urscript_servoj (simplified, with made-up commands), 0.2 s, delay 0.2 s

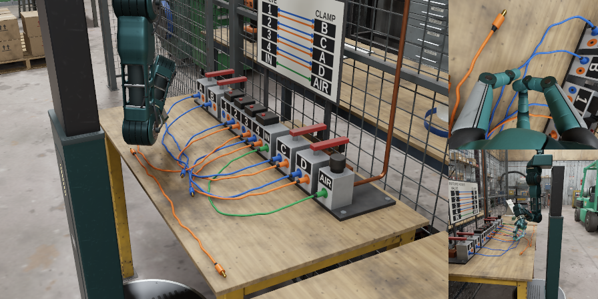R joints -55 -15 136 36 -108 63, 192 266 902, 30 45 -84, 95 -13 28, 10, tips 0 -14 152, -10 -6 133, -13 7 152. Torso joints 717. Base. Camera -299 -1374 1605, 37 82 -44, 91 -42 -2
servoj([-0.9517, -0.2597, 2.3659, 0.6253, -1.8878, 1.1063])
rq_move(237)
set_thumb([0.000, -0.014, 0.152])
set_index([-0.010, -0.006, 0.133])
set_middle([-0.013, 0.007, 0.152])
set_torso([0.717])
set_base([0.000, 0.000, 0.0000])

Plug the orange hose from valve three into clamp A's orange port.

servoj([-1.1849, -0.2174, 2.2537, 0.6202, -1.8385, 1.0421])
set_index([-0.009, -0.005, 0.134])
set_middle([-0.013, 0.008, 0.152])
set_base([0.000, 0.000, 0.0001])
